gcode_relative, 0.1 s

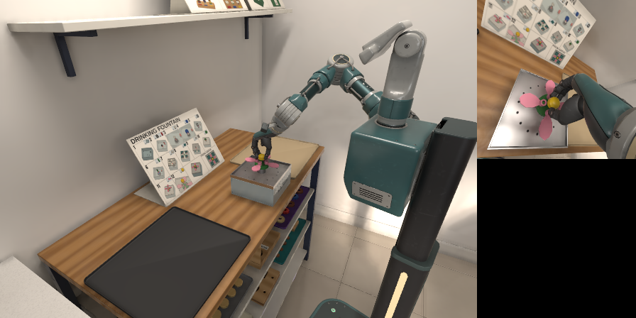R 478 19 1044, -1 0 -100, 100 -5 -1, 22, tips 14 30 124, 24 66 125, 6 66 125, -10 41 61, -22 40 55. Base. Camera -127 785 1565, 61 -63 -48, -73 -68 -3

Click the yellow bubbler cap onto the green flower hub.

G91 G1 X-0.1 Y0.0 Z-2.9 A0.0 B0.0 C0.0 S4.4
M100 (thumb) 1.1 6.6 -2.0
M100 (index) 0.1 -4.0 -0.8
M100 (middle) -1.0 -4.1 -1.1
M100 (ring) 0.1 0.9 -1.8
M100 (little) 0.0 1.0 -1.0
